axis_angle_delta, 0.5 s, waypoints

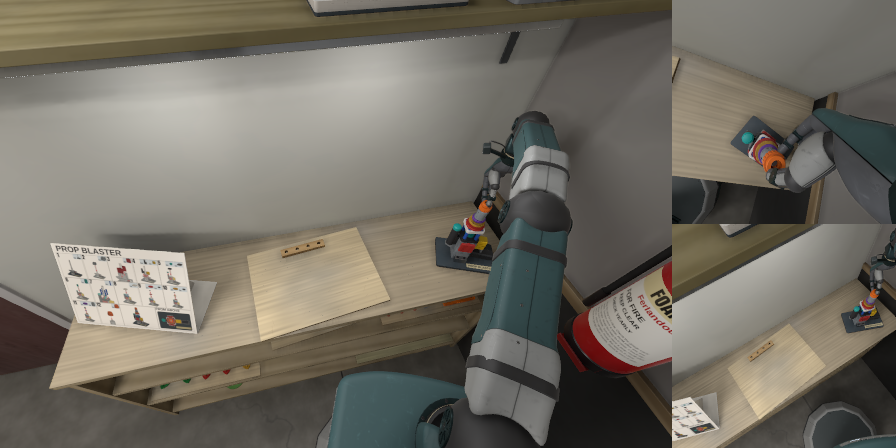R 693 -146 283, -60 3 -80, 80 -4 -60, 15, tips 14 24 124, 16 65 126, 6 43 69. Base. Head 11 51. Camera 15 187 927, 61 12 -78, 19 -98 0

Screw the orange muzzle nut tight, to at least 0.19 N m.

position: -0.6 -0.7 -0.1; rotation: 0.00 0.00 -1.00 57.3; gripper: 0.0; thumb: 0.3 0.6 -0.1; index: 0.1 -0.9 -0.2; middle: 0.0 0.0 0.0
base: 0.0 0.0 0.0
